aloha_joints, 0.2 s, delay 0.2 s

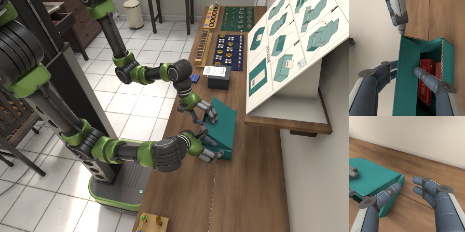R joints 9 4 111 58 -96 49, 594 -148 936, 72 32 -62, 45 -89 7, 24, tips 0 -21 145, 12 20 147, -12 20 147. L joints -23 2 115 12 -96 6, 557 -25 927, 76 -44 -48, -53 1 -85, 29, tips 0 23 145, 12 -22 146, -12 -23 147. Torso joints 600. Base. Camera 600 -549 1581, -22 62 -76, 97 23 -9
[-0.405, 0.041, 2.013, 0.214, -1.680, 0.112, 0.23, 0.000, 0.023, 0.145, 0.012, -0.022, 0.146, -0.012, -0.023, 0.147, 0.154, 0.067, 1.938, 1.010, -1.673, 0.861, 0.19, 0.000, -0.021, 0.145, 0.012, 0.020, 0.147, -0.012, 0.020, 0.147, 0.600, 0.000, 0.000, 0.000]

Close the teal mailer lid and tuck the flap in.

[-0.415, -0.006, 1.998, 0.211, -1.621, 0.101, 0.21, 0.000, 0.023, 0.146, 0.012, -0.018, 0.146, -0.012, -0.023, 0.147, 0.049, 0.184, 1.771, 0.967, -1.697, 0.824, 0.19, 0.000, -0.022, 0.146, 0.012, 0.020, 0.147, -0.012, 0.020, 0.147, 0.600, 0.000, 0.000, 0.000]
